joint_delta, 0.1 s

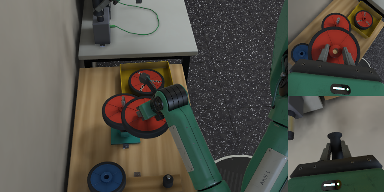R joints 96 34 -106 79 -110 38 -141, 836 -168 379, 68 25 -69, -34 94 1, 31. L joints 12 42 -15 133 -131 84 6, 496 226 281, 47 -36 -81, -60 -80 0, 41. Torso joints 763. Camera 266 918 1125, 22 -65 -73, -94 -33 0

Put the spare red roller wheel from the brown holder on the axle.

R500501500502498499502470 L584444440446465528510495
